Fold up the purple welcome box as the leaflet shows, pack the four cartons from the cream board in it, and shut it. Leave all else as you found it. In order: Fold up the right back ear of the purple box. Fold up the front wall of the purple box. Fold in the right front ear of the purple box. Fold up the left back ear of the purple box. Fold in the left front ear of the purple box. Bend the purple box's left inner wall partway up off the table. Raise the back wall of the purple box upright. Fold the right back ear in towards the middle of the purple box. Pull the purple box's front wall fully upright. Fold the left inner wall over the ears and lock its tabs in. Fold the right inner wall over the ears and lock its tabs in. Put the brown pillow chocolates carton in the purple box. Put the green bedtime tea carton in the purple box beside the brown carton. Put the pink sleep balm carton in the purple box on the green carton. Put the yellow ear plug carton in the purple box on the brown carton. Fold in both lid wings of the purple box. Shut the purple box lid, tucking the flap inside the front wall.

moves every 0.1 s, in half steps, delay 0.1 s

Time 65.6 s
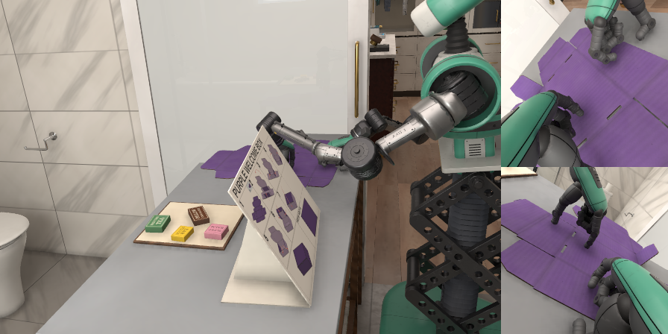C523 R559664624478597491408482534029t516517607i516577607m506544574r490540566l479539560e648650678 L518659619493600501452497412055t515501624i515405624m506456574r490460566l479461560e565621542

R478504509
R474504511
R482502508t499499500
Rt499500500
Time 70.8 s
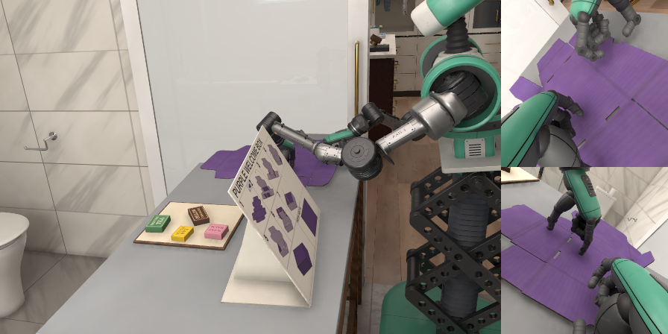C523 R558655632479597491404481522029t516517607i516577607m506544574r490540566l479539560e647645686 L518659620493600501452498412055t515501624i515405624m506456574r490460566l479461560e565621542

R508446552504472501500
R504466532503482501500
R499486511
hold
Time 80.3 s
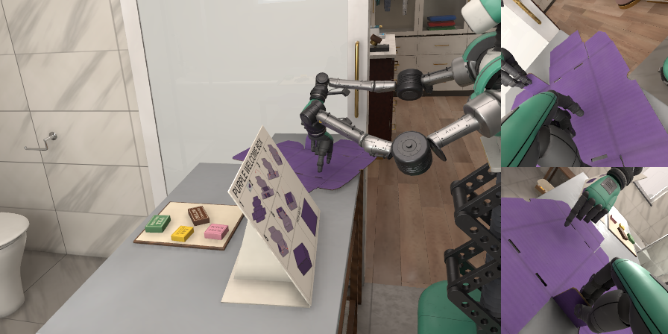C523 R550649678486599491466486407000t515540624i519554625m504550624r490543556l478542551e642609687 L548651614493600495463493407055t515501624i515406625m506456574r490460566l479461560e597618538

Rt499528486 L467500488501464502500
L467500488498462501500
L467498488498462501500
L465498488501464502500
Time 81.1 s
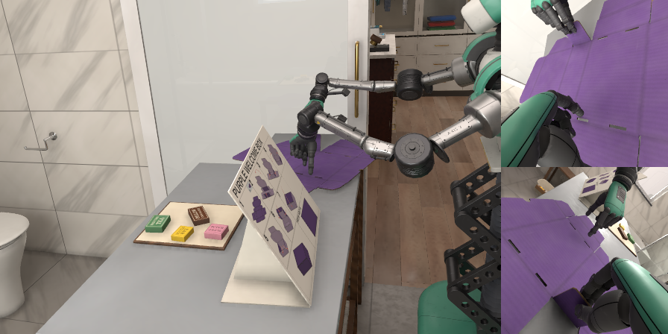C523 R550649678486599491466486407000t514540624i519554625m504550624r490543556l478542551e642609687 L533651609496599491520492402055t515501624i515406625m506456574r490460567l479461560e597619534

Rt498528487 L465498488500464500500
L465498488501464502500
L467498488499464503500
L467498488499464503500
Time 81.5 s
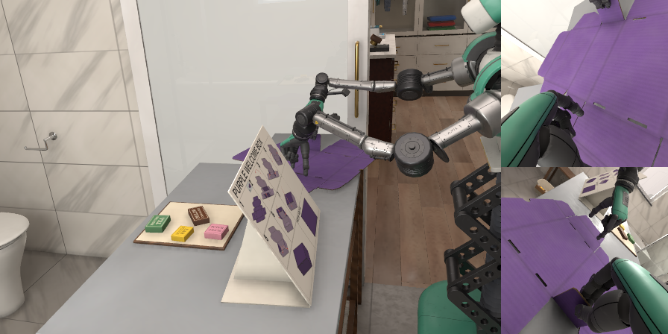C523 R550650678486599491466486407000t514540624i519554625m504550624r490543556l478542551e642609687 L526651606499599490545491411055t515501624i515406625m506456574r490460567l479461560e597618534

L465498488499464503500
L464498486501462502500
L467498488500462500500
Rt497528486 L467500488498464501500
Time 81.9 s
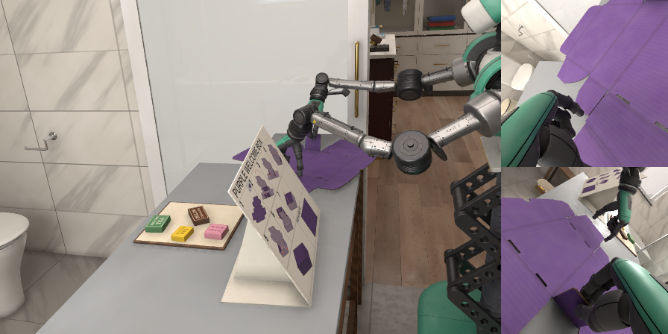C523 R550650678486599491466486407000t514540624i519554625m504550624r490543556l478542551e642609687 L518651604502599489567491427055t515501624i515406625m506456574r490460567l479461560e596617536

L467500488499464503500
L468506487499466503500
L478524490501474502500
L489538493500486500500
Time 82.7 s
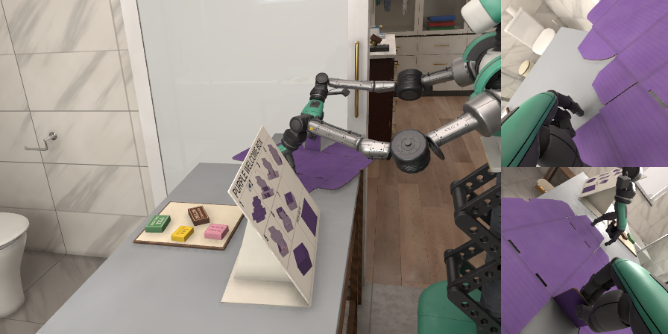C523 R550650678486599491466486407000t514540624i519554625m504550624r490543556l478542551e642609687 L514659600503599489582491444055t515501624i515406625m506456574r490460567l479461560e597618538

Rt496528486 L530500482
L536500482500498500500
L542500480499498498500
L546500481499496498500
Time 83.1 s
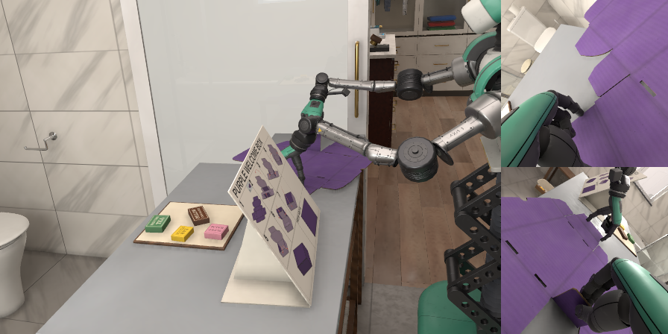C523 R550650678486599491466486407000t513540624i519554625m504550625r490543556l478542551e642609687 L521659596503599490583492445055t515501624i515405625m506456574r490460567l479461560e599621529

L550500479
L553500481499496498500
L553500481
L551502483499498498500i500502501
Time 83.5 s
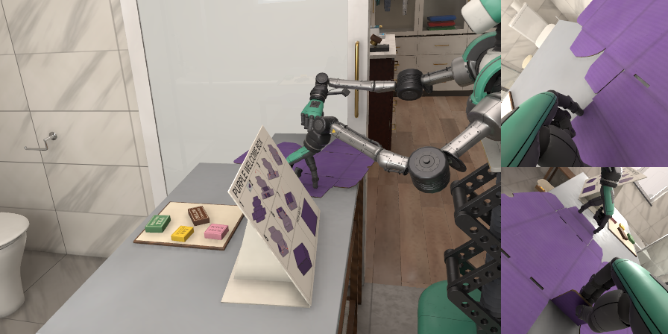C523 R550650678486599490466486407000t512540624i519553625m504551625r490543556l478542551e642609687 L532658591503599489585492448055t515501624i515404625m506456574r490460567l479461560e604625520

Rt497527486i501485493m500485490 L544502488499498498500
L537502492499496498500i500503501
Ri501487494m500483490 L527500493
Ri499491496m498483489 L520502496i500504500
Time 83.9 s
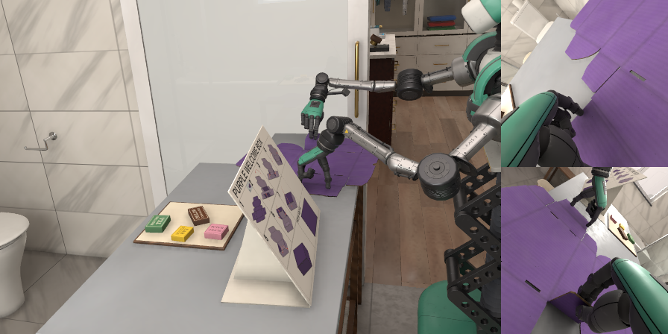C523 R550649678486599490466486407000t513540624i523552625m506551625r490543556l478542551e642609687 L539658590503599490586492449055t515501624i515405626m506456574r490460567l479461560e607627515

Ri499493497 L510502497
Rt497528486i498494498m499483490 L504502499
hold
hold
Rt498515494i499496498m500491495 L510500497
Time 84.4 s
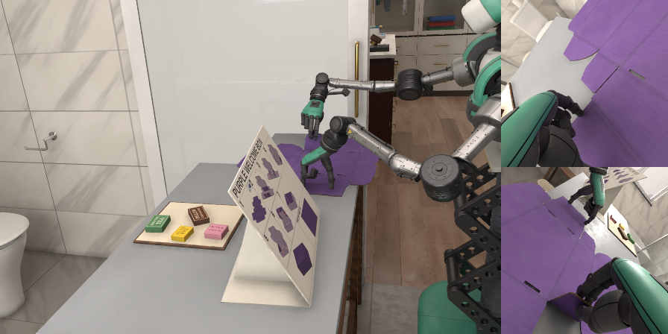C523 R550650678486599490466486407000t512540624i524552625m505552625r490543556l478542551e642609687 L540659589504599490586492449055t515501624i515406625m506456574r490460567l479461560e608627514

R502498499t501500500i500500499m501500500 L515496495i501503501
R502496499t500499500i500501500m500501500 L508476499500502500500
R502494499t499499500i500502500m499501500 L498456507500508500500
R500486500t499499499i500502500m500502499 L497460516500520500500i500499500
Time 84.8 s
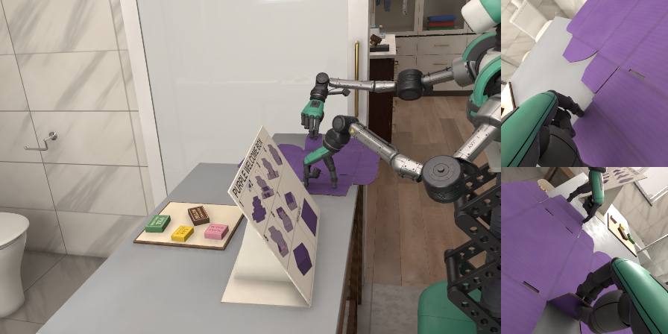C523 R550649677486599491466486407001t513537624i524554625m506554625r490543556l478542551e642609688 L542654589503599489584492447053t515501624i515408626m506456574r490460567l479461560e607626514

R500476500t499498499i500503500m500502499 L503480522499532498500
R500454500t501491500i500509501m500510500r500498503l500499503 L506492525502538499500i500498499
R504436499500502500500t502487500i500514500m500514500r500497504 L506498525502538499500
R520434496499510498500t502484500i500515500m500517500r500498506l501498506 L506498525502538499500
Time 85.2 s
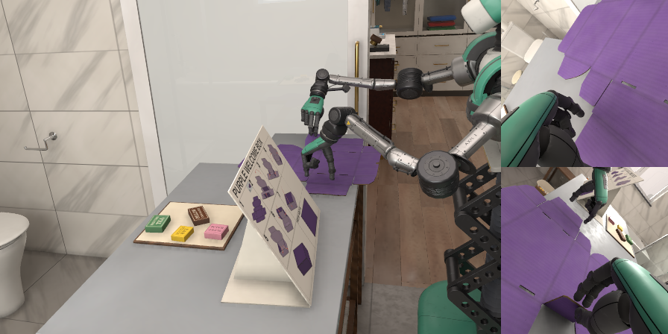C523 R551640677485599491465486407018t513530624i524562625m506563625r490541558l478541553e643607689 L542651594501599489569491428054t515501624i515407625m506456574r490460567l479461560e605624515

R537444492499520496500t501489500i500512500m500512500l500499504 L508498525500538500500
R551466490496528495500r500500503l500500503 L508498525500538500500
R555482488496530493500r500500502l500500502 L508498525502538499500
R537494490496520495500r500500502 L506498525502538499500
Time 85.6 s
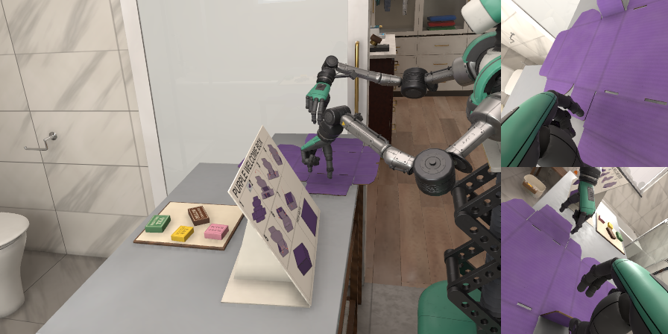C523 R559633676487599492451486414040t514519624i524574625m506574625r490540563l478540557e654612698 L544651599498599489549491413054t515501624i515406625m506456574r490460567l479461560e603623518

R515496495r500500502 L506498523499538498500
Rr500500502l501500501 L506498523499538498500
L506500523502538499500
L506498525502538499500
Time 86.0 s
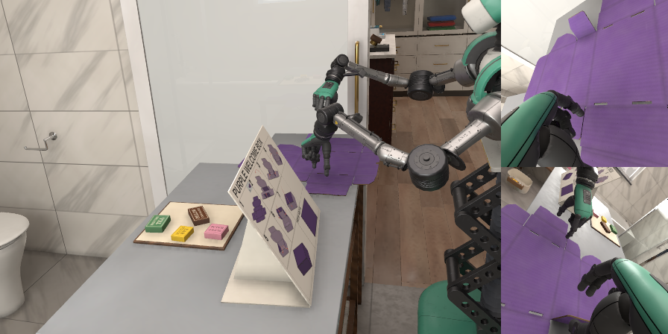C523 R562632675488599491446486417040t514519624i524574625m506574625r490540565l479540559e657613699 L545651605496599491519492402054t515501624i515406625m506456574r490460567l479461560e601622523

Rl500499501 L508498525500538500500
R499500498 L507498523500536500500
L506498523502536499500
L506498525502538499500
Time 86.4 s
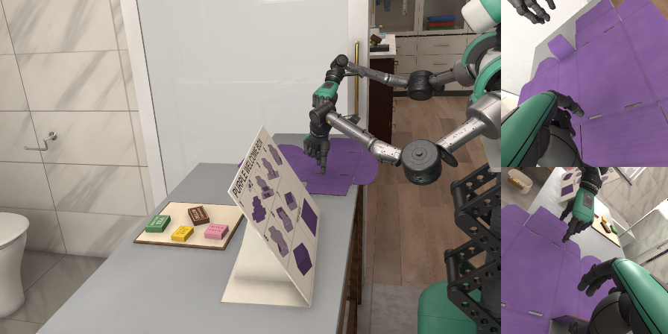C523 R562632674488599491446486417040t514519624i524574625m506574625r490540566l478539560e656613699 L546651610494600492495492400054t515501624i515406625m506456574r490460567l479461560e599620530

L506498525500538500500
L506498523500538500500
L506498523500538500500
L506506523500538500500
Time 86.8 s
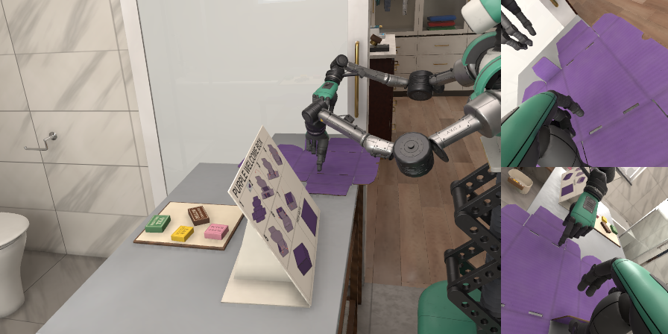C523 R562632674488599491446486417040t514519624i524574625m506574625r490540566l478539560e656613699 L548651616492600495464493407054t515501624i515406625m506456574r490460567l479461560e596617538

L506516523499534498500
L504530513499522498500
L501538504
L501538497
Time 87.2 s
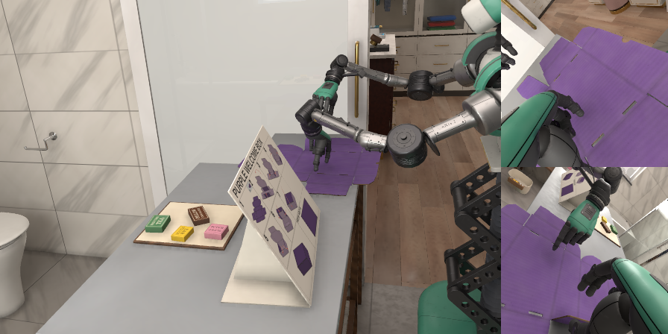C523 R562632675488599491446486417040t514519624i524574625m506574625r490540566l478539560e656613699 L549656619492600496449493415054t515501624i515406625m506456574r490460567l479461560e596616544

L500528500
L500524500
L499530498
R497502503 L499532498i499498500
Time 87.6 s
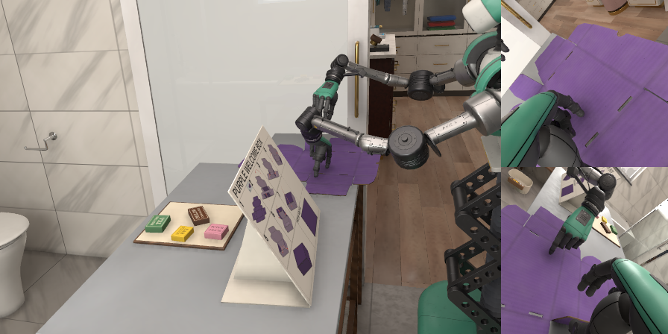C523 R562632674488599491446486417040t514519624i524574625m506574625r490540566l478539560e656613699 L549658619493600499449495414054t515501624i515407625m506456574r490460567l479461560e596617545

Li500498501
Li500497501
hold
Li500496500
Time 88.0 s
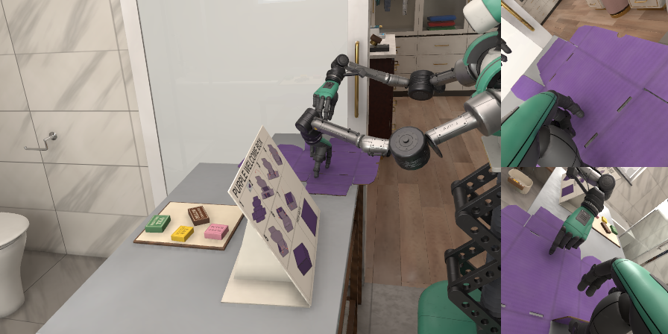C523 R562632674488599491446486417040t514519624i524574625m506574625r490540566l478539560e656613699 L549659619494600501448497414054t515501624i515408626m506456574r490460567l479461560e597617544

hold
R495502504
R494504506 Li500495499
hold
R493502504
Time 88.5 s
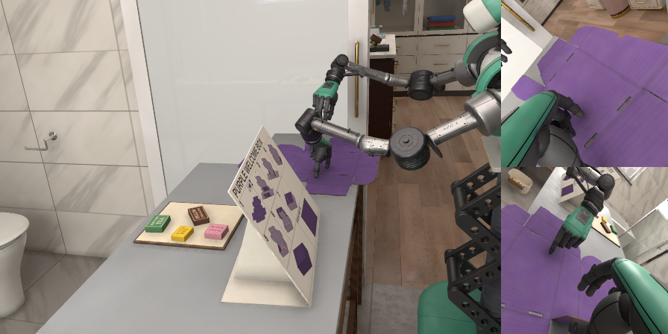C523 R562632675488599491446486417040t514519624i524574625m506574625r490540566l478539560e656613699 L549659619494600501448497414054t515501624i515407625m506456574r490460567l479461560e597617544

Li500494499
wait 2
Rt500496501i499506501m500495498
Rt501487502i497516502m499483487
Rt501478501i495522501m499471468 Li500494499
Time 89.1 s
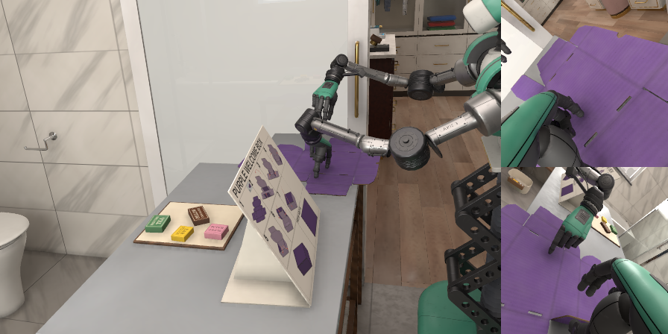C523 R562632675488599491446486417043t514517624i523577626m506572624r490540566l478539560e656613698 L549659619494600501448497414054t515501624i515407625m506456574r490460567l479461560e597617544

Rt501477499i495524498m500475459
Rt500481497i494516496m501487465
Rm501498485 Li500493500
Rm501499494
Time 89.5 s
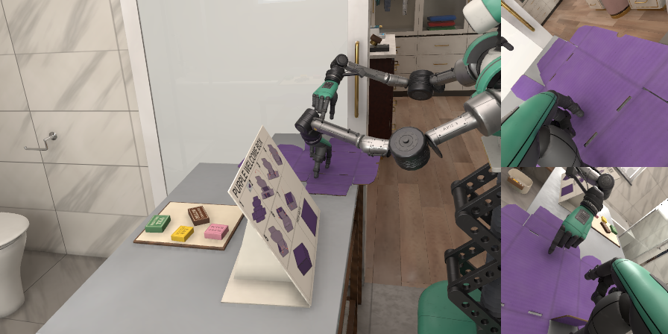C523 R562632675488599491446486417068t515489623i516602625m506543578r490540566l478539560e656613698 L549659619494600501448497414054t515501624i515407625m506456574r490460567l479461560e597617544

Rm500500496
R497504503
hold
hold
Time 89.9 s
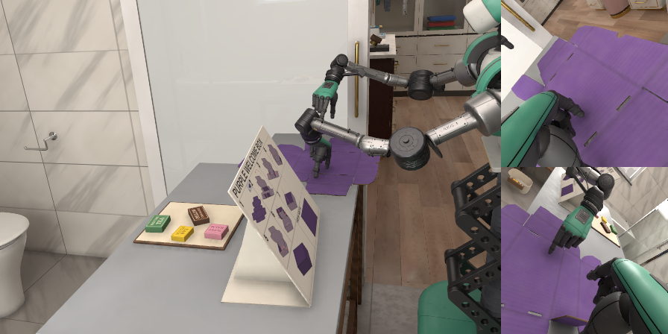C523 R562632675488599491446486417070t515488623i515602625m506543574r490540566l478539560e656613698 L549658619494600501448497414054t515501624i515407627m506456574r490460567l479461560e597617544

Li501492497
hold
hold
hold
Li500492499
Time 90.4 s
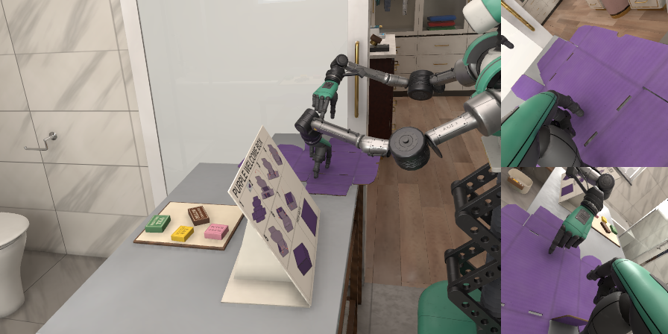C523 R562632675488599491446486417070t515488623i515602625m506543574r490540566l478539560e656613699 L549659619494600501448497414055t515501624i515406625m506456574r490460567l479461560e597617544

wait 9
Li500492499
Li499492500
hold
hold
hold
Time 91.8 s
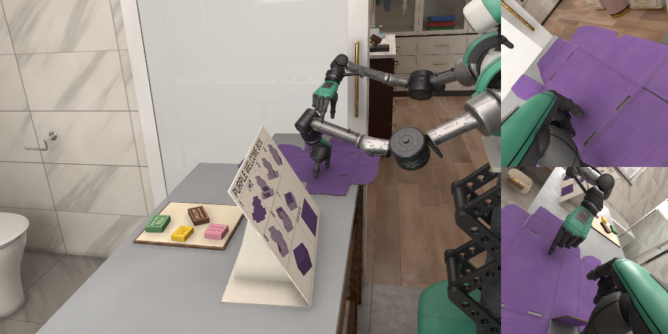C523 R562632675488599491446486417070t515488623i515602625m506543574r490540566l478539560e656613698 L549659618494600501448497414056t515501624i514402626m506456574r490460567l479461560e597618544

Li501497498
hold
Li502500498
Li502501499
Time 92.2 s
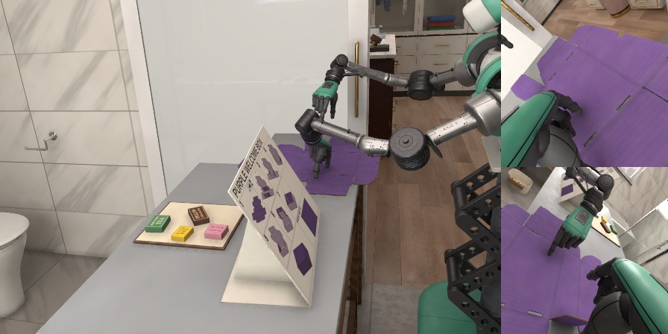C523 R562632675488599491446486417070t515488623i515602625m506543574r490540566l478539560e656613699 L549659619494600501448497414058t515501624i514400623m506456574r490460567l479461560e597618544

Li502503500
Li502504502
Li502505502
Li503506503
hold
Li503507502
Li503508502
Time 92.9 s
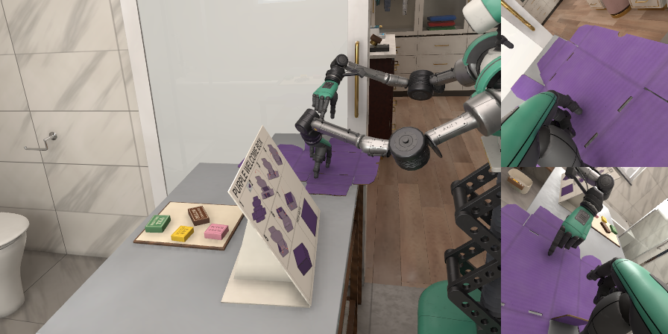C523 R562632675488599491446486417070t515488623i515602625m506543574r490540566l478539560e656613699 L549659619494600501449498414057t515501624i515402624m506456574r490460567l479461560e597618544

Li503509502
Rt500503501i500499500
R503506491499508503500t500511502i500494501 L499530496i503510502
R513512477494522506500t500515501i500489500 L499532496
R524516465490532508500t500513499e564530523 L501534496i502511502
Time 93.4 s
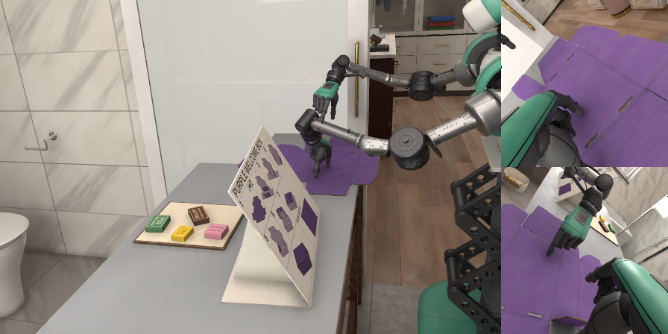C523 R563633672485598491441483421057t515497625i515594627m506543574r490540566l478539560e660616700 L549659620494600501449498414056t515501624i515402625m506456574r490460567l479461560e597618545

R526516462490534508500t500510494i500496498
R526516462490534509500t500510488i500494491 Li502512502
R525516460490534509500t501511484i501489483
R525516460490534509500t500505491i501489484 Li503512503
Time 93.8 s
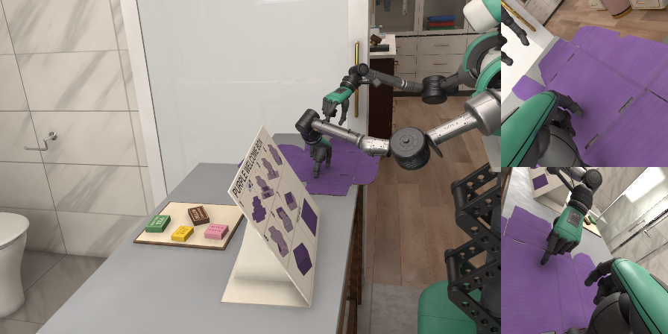C523 R569636664476596489424474440036t516512614i515582618m506543574r490540566l478539560e674621704 L549659620494600502449498414056t515501624i514403625m506456574r490460567l479461560e597618545

R523516461488534508500t500504493i500498492 Li503513503
R525518460488534508500t499501499i499501501
R525518460490534508500t500506498i500497501m500500499r500500499l501501499 Li503513502
R524518458490534508500t500501499i500498498m501500500r500500501l501500500
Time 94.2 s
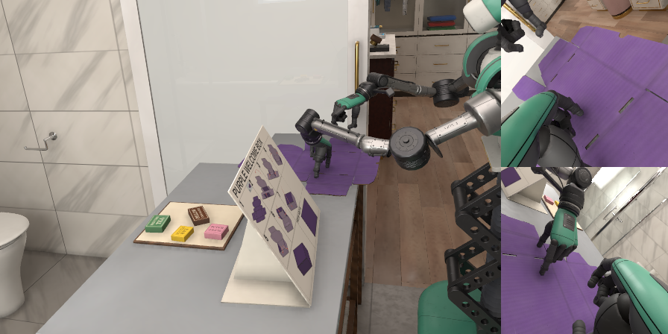C523 R576639654466593490413464465028t515517608i516577610m506543574r490540565l479539559e684626703 L549659620494600502449499414055t515501624i514404626m506456574r490460567l479461560e597618545

R524518457490534509500t501504499i501495498m500500499r500500499l500500499 Li503513501
R526522456490534509500t501508498i501492497m500500497r500500497l500500498 Li503514501
R528524455490534509500t500499500i500501499m500500501r500500501l500500501
R531530454490534508500t500496500r500500501l500500501
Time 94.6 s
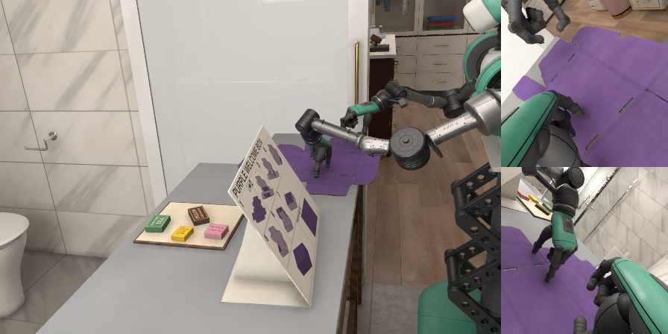C523 R581642645458590492411457486020t516522606i517572607m506543572r490540564l479539558e691637695 L549659620494600502449499414055t515501624i515405625m506456574r490460567l479461560e597618545

R534532449492534507500r500500502 Li504514501
R536538444492536509500
R540542441492536509500e549554406
R540546441492534507500 Li503514502
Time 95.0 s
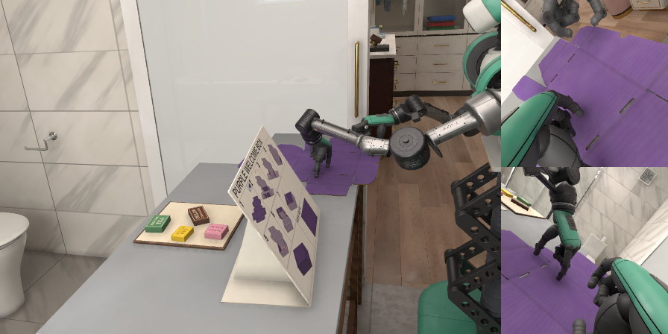C523 R589650633450587497414451512029t516516607i516577607m506543575r490540566l478539560e701649677 L549659620494600502449499414055t515501624i515405625m506456574r490460567l479461560e597618545

R536550444492530507500 Li503515502
R524556458496522506500
R510562480499512503500
R499550496
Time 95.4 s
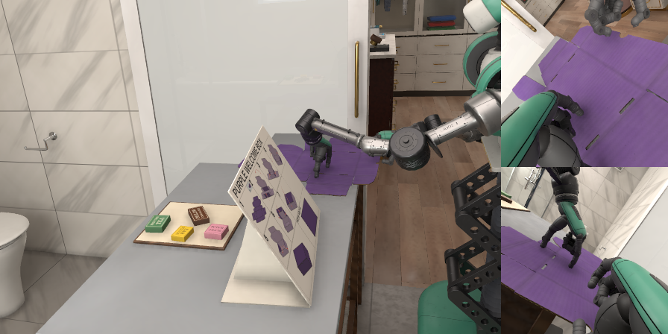C523 R595660624447585502419448528029t516516607i516577607m506543575r490540566l478539560e710653663 L549659620494600502449499414055t515501624i515404625m506456574r490460567l479461560e597618545

Li503516502
hold
R496502499500500500500
Li503516502
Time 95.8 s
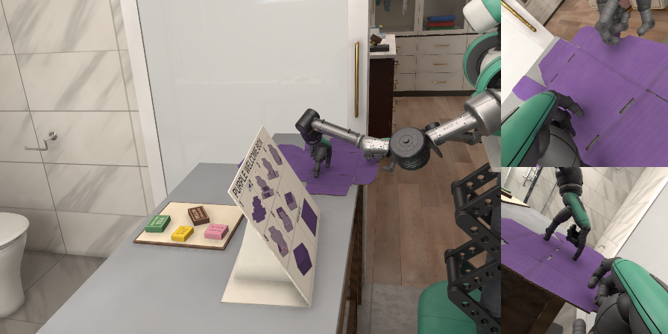C523 R595663624446584502419448528029t516516607i516577607m506543575r490540566l478539560e711653662 L549659620494600502449499414055t515501624i515405625m506456574r490460567l479461560e597618545

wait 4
Li504517501
R496500499
hold
Li503517502
hold
R496504499
R496510493
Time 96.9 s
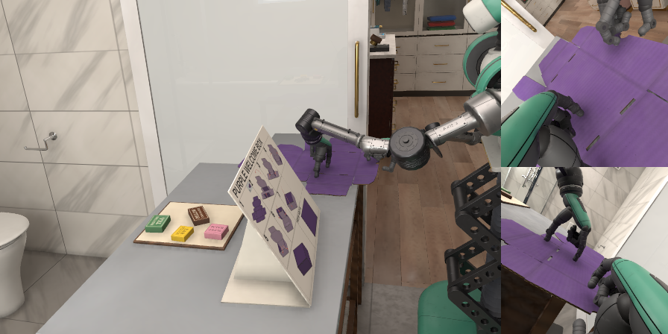C523 R595663624446584502419448528029t516516607i516577607m506543575r490540566l478539560e711653662 L549659620494600502449499414055t515501624i515406626m506456574r490460567l479461560e597618545

R492514490
R482510495
R472504505
R468500511
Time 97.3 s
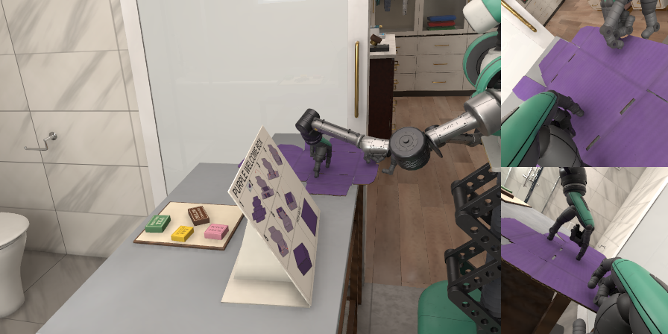C523 R593665623446584502419448528029t516516607i516577607m506543575r490540566l478539560e709654661 L549659620494600502449499414055t515501624i515405626m506456574r490460567l479461560e597618545

R470498510499500498500
R479492507496500489500e467504502 Li503517501
R487486504493502479500e462506500
R490486503491500471500
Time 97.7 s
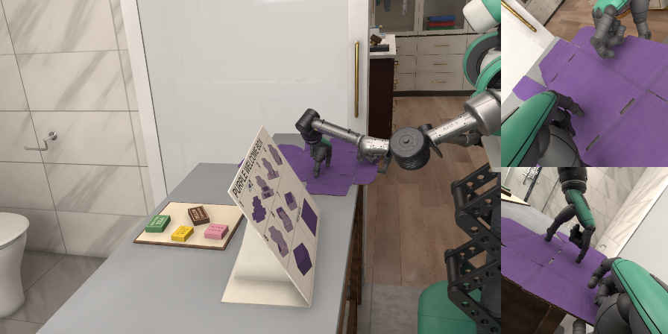C523 R589664624451587501417453529029t516516607i516577607m506543575r490540566l478539560e702655661 L549659620494600502449499414055t515501624i515406626m506456574r490460567l479461560e597618545

R490486503489500468500 L497534490487500504500
R490486501486500464500
R488482502487500466500t500501499e434498496
R486476502493498479500e438492516
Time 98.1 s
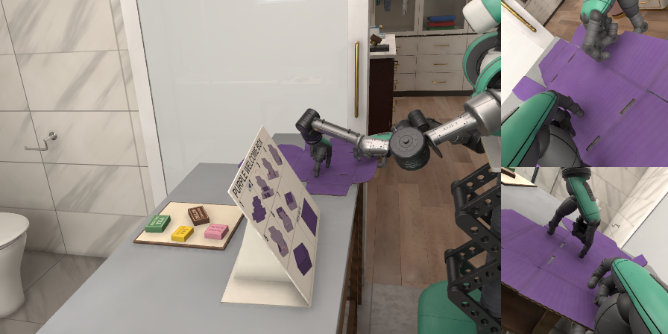C523 R589661625472596493409476533030t516515607i516577607m506543575r490540566l478539560e691656658 L549659621494600502449498414054t515501624i515406625m506456574r490460567l479461560e597618545

R485472505497498490500t500502499e454492515
R480470504499500496500e464494505
R475468506e458488512
R467472509t501502498e452484522
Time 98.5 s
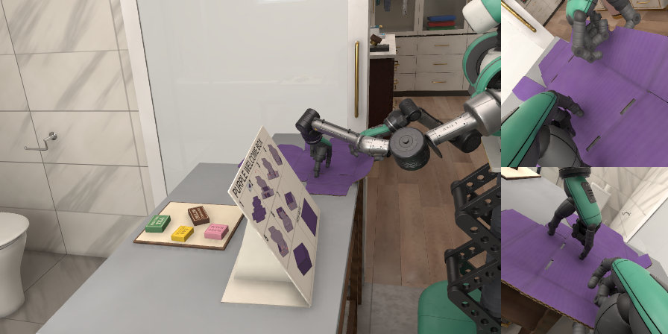C523 R585655626478597491407482532029t515516608i516577607m506543575r490540566l478539560e682654661 L549659621494600502449498414054t515501624i515406625m506456574r490460567l479461560e597618545

R462478512e457486516
R456484514e461488504
R452492515e465488503
R452502515e467486515 Li503516501
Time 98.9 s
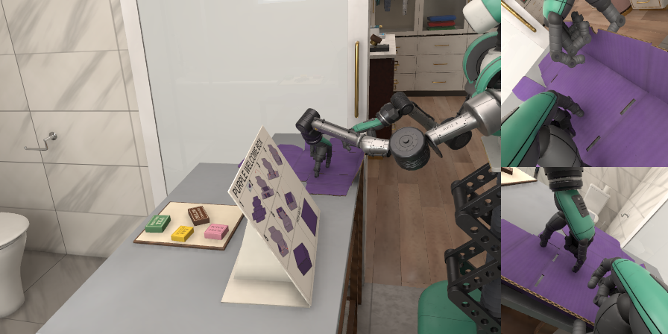C523 R579651628478597491407482532028t516517607i516577607m506543575r490540566l478539560e674651664 L549659621493600502449498414054t515501624i515406625m506456574r490460567l479461560e597618545

R452512515e470482524
R456522514t500500499e478486518
R461528515
R466532511
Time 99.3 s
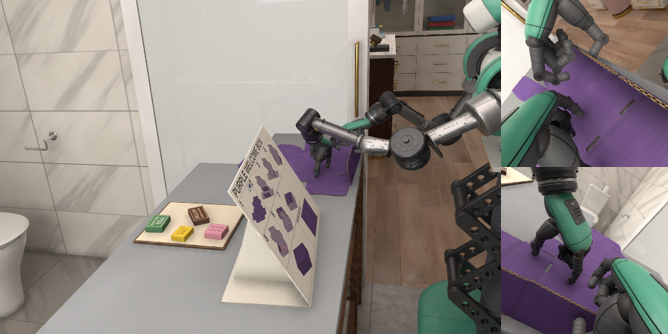C523 R570653631478597491407482532028t517518606i516577607m506543575r490540566l478539560e669648667 L549659621493600502449498414054t515501624i515406625m506456574r490460567l479461560e597618545

R470532510t499499499 Li504515502
R476532510t499499500
R484528507t499498500
R493518504
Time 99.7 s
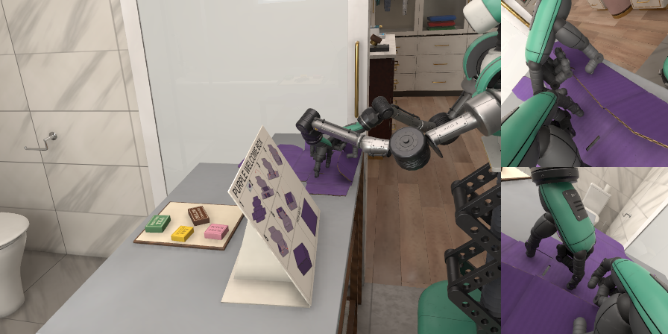C523 R566656632478597491407482532028t516517606i516577607m506543575r490540566l478539560e668647666 L549659620493600502449498414055t515501624i515406625m506456574r490460567l479461560e597618545

R501510502 L495536491
R510500499
R518492496t499498500
R523486493
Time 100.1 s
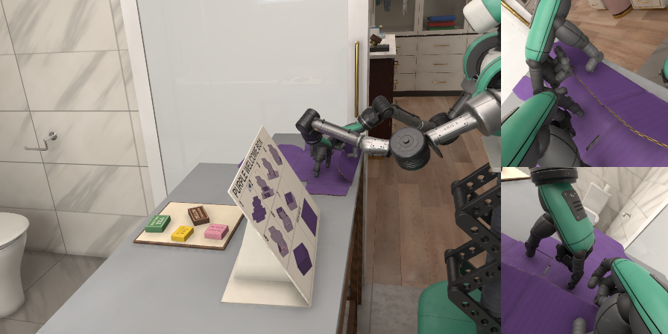C523 R568654631478597491407482533029t516517607i516577607m506543575r490540566l478539560e668648666 L549659620494600502449499414055t515501624i516405626m506456574r490460567l479461560e597618545

R525486492
R527490491
R527494491 Li503516501
R527500491
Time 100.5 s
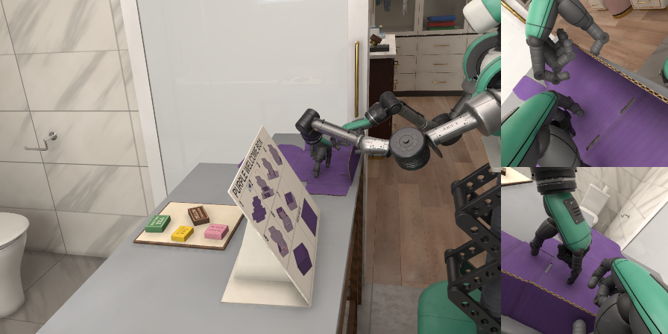C523 R574651630478597491407482533030t516515607i516577607m506543575r490540566l478539560e671649666 L549659620494600502449499414055t515501624i516405626m506456574r490460567l479461560e597618545

R525498492t500500499
R526486489t500501499
R522470491t500501500
R509450495
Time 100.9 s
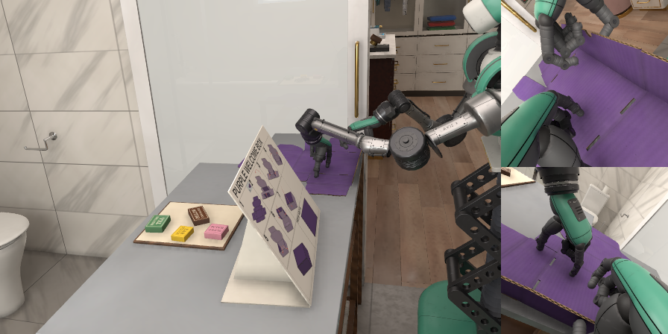C523 R580649628478597491407482533029t516516607i516577607m506543575r490540566l478539560e673650666 L549659620494600502449499414055t515501624i515406625m506456574r490460567l479461560e597618545

R496442499e463486497
R494464500e471488501
Li502516501
R496502501
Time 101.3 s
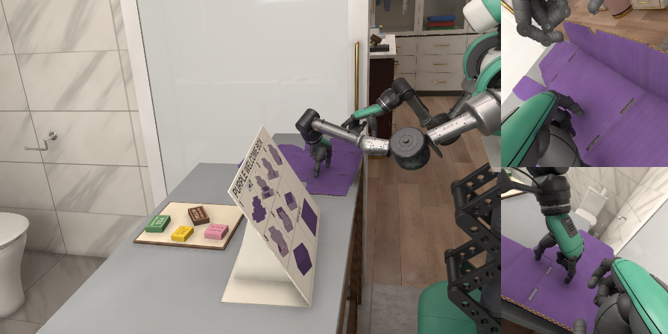C523 R581640627478597491407482533029t515517607i516577607m506543575r490540566l478539560e668648666 L549659620494600502449499414055t515501624i515406625m506456574r490460567l479461560e597618545

hold
R498500507500496500500t500497502i499503502 Li503516502
R507496527503484503500t500492510i499508511
R518490549506470506500t500489515i500510517
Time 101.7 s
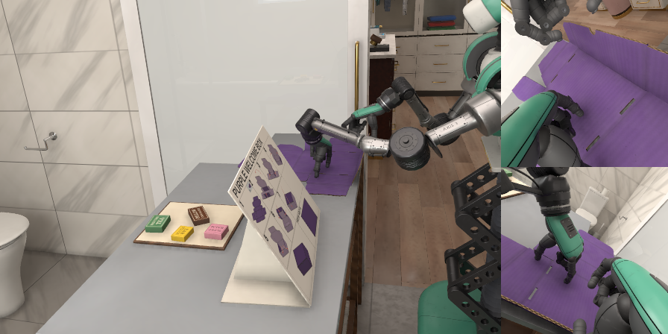C523 R582639629478597491406481528034t516514610i515581612m506543575r490540566l478539560e670648668 L549659620494600502449499414055t515501624i515405625m506456574r490460567l479461560e597618545

R524486562507464508500t500487514i500510514 Li503517502
R527486563506464506500
R526492561508464504500t501496503i500505502
R524498560510462499500t500499501
